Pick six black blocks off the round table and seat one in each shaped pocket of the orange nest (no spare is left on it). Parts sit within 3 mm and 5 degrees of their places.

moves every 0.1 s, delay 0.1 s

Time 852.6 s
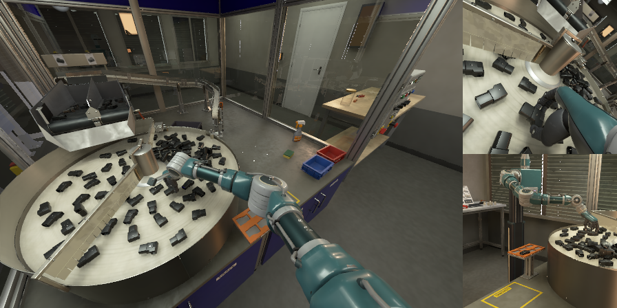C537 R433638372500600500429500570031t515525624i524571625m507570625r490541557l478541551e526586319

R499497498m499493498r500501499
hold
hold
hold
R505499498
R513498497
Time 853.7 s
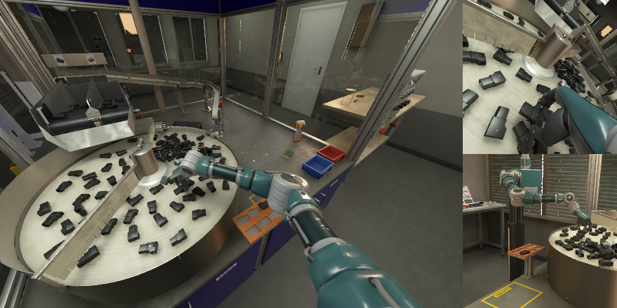C537 R452635369500600500430500571031t515525624i524571625m506570625r490542556l478541551e550586320

R565499490496503500500e558499488
R565500490496503500500e557497484
R565500491496504500500e556495480
R565500490497504500500e554492477
R565500490497503499500
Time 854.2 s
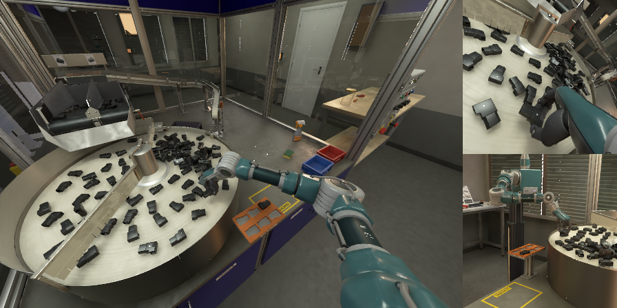C537 R485635365499600494434504575031t515525624i524571625m506570625r490542556l478541551e580584311

R565502490497503499500
R564504491496503500500
R564507491496503500500
R563509491497504500500
R563512490497504500500
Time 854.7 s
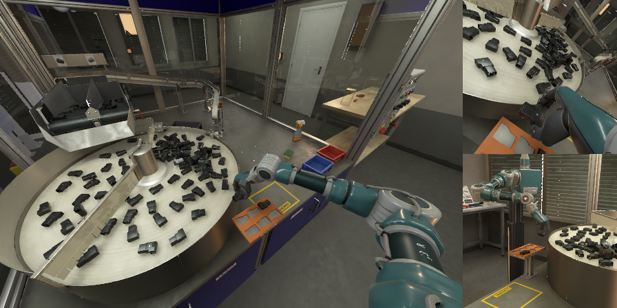C537 R519638360499599489439508579031t515525624i524571625m506570625r490542556l478541551e602578294

R562515491497503501500
R559519492497503501500
R553521493498503500500
R539524494
R524526495
